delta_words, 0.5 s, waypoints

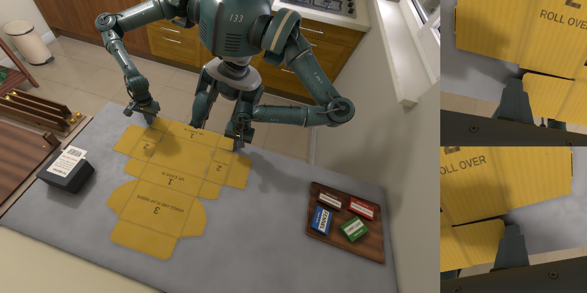R -262 742 619, 0 100 0, -96 0 29, 0. L 128 742 503, 0 100 -1, -96 0 28, 0. Base. Camera 762, 7 83 56, 100 -8 0

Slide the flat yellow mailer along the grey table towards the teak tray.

R right 54 up 1 away 21 cw 2 open 1 L right 48 away 10 cw 2 B500500500
